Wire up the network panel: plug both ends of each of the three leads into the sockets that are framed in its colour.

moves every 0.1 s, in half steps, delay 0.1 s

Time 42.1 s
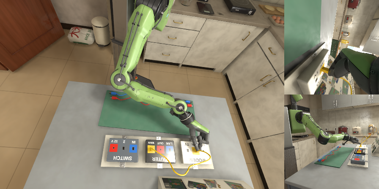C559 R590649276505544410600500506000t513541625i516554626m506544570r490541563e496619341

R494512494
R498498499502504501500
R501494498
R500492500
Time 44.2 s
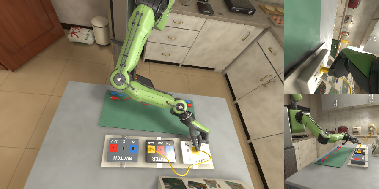C559 R590649276505544410600500506000t513541625i517551625m506544569r490540562e495619341

R490532485
R488532486
hold
R489532487
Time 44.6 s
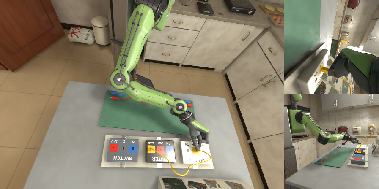C559 R590649276505544410600500506000t513541625i517550625m506544569r490540562e495619341

hold
R488532486
hold
R489528487m500500501
R495516492t502506498i501495498r500500501
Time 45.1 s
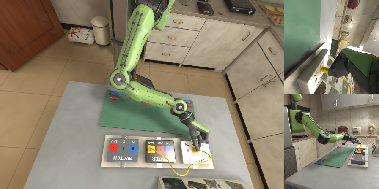C559 R590649276505544410600500506000t513541625i517550625m506544569r490540562e495619341

R499502497501504503500t502497499i500504500m500500503r500500503
R500500500t502491499i499510500m500500504r500500504
R499500502t501490500i499511500
R503496511t500494500i498511500
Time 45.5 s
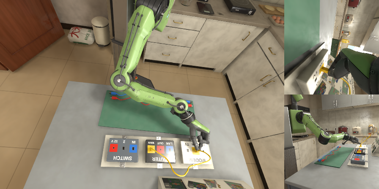C559 R590649276503545411600501504000t515536624i516556625m506544573r490540565e495619341

R504490521500500500500i499508500
R506488529502500501500i500502500
R505492531i500499500
R503496523i500497500
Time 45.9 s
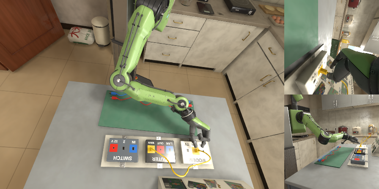C559 R590647280503545411600502504006t515532624i515564625m507544574r490540566e495619342

hold
R500500500500500500500
hold
R500500500
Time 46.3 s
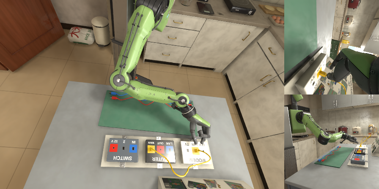C559 R591646282503546411600502504005t515532624i515562625m507544574r490540566e495619342

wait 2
R497502501
hold
R500500500
hold
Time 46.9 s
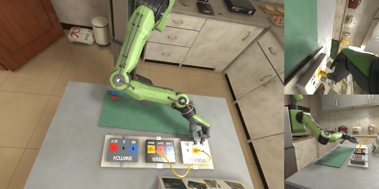C559 R590646282503546411600502505005t515532624i515561625m507544574r490540566e494619342

hold
R493488515508510495500t500496500i499504500
R481478531516522493500
R455474555520534494500
R430480574524540496500i500502500
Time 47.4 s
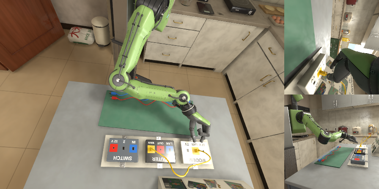C559 R587644286496552415600499494010t515529624i515565625m507544574r490540566e492616340

R414492584523542497500
R409506585519538500500
R407516582518536501500
R407524577516536500500
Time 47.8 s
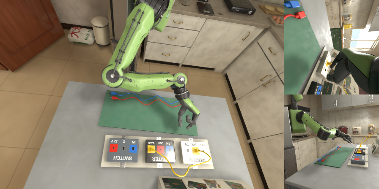C559 R569643304475565428594500467011t515528624i515566625m507544574r490540566e484604337

R411532566517536499500
R421540550515534498500
R440542527512528496500
R460540509510522495500
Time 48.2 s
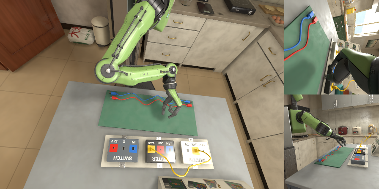C559 R551650317461572443584503445011t515528624i515566625m507544574r490540566e480598337

R479526499505514496500
hold
hold
hold
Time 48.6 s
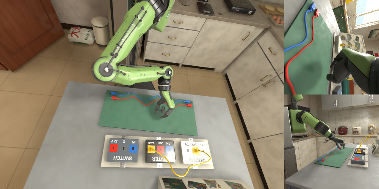C559 R547655317458575449579503439011t515528624i515566625m507544574r490540566e479598337

hold
hold
R502500501
hold
hold
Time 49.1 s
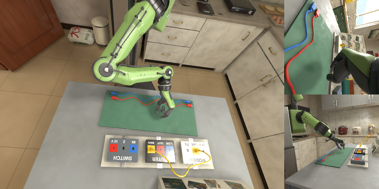C559 R547655317458575449579503439011t515528624i515566625m507544574r490540566e478599338

hold
R500496500
R500484500e499486502
R502466501e499472502
